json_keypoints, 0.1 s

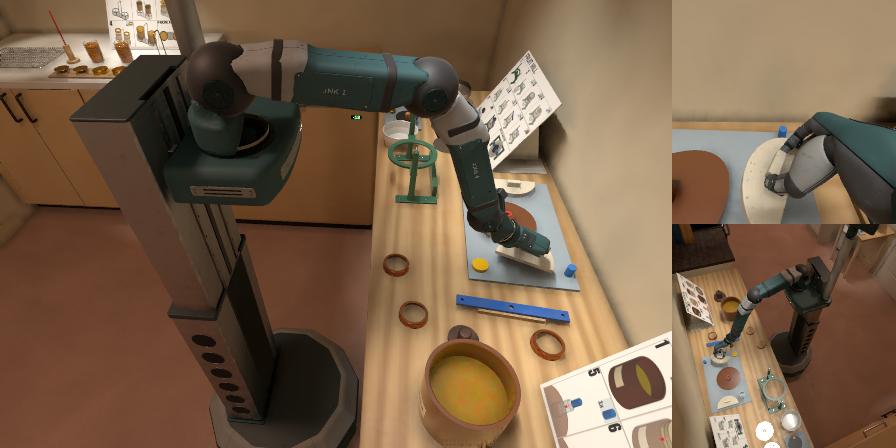R 719 144 81, 25 50 -83, 89 -46 0, 21, tips 14 22 124, 15 71 125, 6 45 63. Base. Camera 316 -597 872, -10 71 -70, 99 10 -4
{"arm": {"points": [688.7, 85.0, 180.9, 700.2, 153.7, 81.1, 736.8, 135.0, 80.9], "thumb": [14.4, 21.9, 124.4], "index": [15.1, 71.4, 125.2], "middle": [6.3, 44.6, 63.2]}, "base": [0.0, 0.0, 0.000]}

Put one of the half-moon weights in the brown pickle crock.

{"arm": {"points": [683.4, 81.4, 178.1, 706.5, 151.7, 82.7, 729.1, 138.8, 82.3], "thumb": [16.3, 37.2, 120.4], "index": [17.1, 55.7, 121.4], "middle": [6.3, 44.7, 63.2]}, "base": [0.3, 0.0, 0.000]}
